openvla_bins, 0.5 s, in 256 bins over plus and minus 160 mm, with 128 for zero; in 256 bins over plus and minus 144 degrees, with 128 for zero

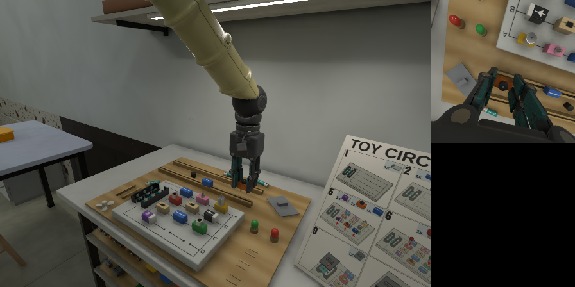R 83 109 642, -1 94 34, -83 -20 52, 33. Camera 1213, 1 -94 -35

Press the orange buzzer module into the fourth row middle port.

64 112 74 128 128 128 55
